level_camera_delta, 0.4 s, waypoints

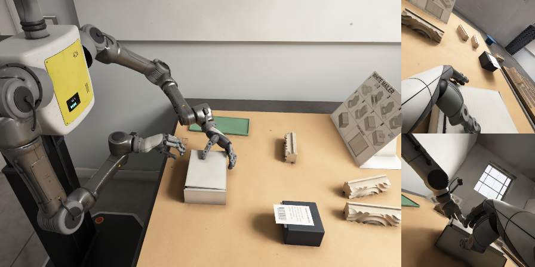R -107 710 906, 72 69 3, 69 -72 -7, 35, tips 15 26 135, 25 75 135, 7 79 136, -11 76 131. L 55 731 878, -22 40 -89, -95 -31 10, 101, tips 9 7 133, 25 -110 136, 7 -110 136, -12 -110 132. Base. Camera 805, -1 56 83, 100 2 0

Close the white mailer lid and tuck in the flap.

R476459503500500500498t500500500i500500500m500496499r500500500 L499504502499501495497t500497501i500500500m500500500r500500499 B501500500
